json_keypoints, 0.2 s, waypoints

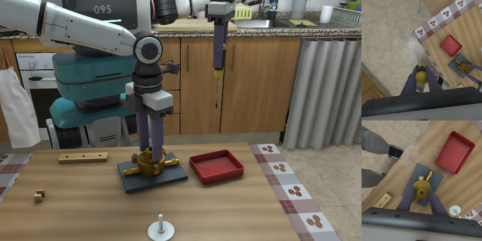R 423 6 83, 0 0 -100, 99 17 0, 46. L 325 278 251, 0 0 -100, 64 -77 0, 28. Base. Camera 1007 -244 484, -77 45 -45, 50 87 0
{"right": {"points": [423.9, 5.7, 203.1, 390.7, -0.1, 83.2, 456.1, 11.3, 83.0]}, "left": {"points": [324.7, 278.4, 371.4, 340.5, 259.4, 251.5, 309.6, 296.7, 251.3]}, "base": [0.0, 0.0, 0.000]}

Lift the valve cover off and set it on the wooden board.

{"right": {"points": [422.6, 5.7, 203.1, 402.3, 1.9, 83.0, 444.0, 9.2, 83.2]}, "left": {"points": [324.7, 278.3, 371.5, 331.4, 270.3, 251.6, 318.7, 285.7, 251.5]}, "base": [-0.2, 0.0, 0.000]}
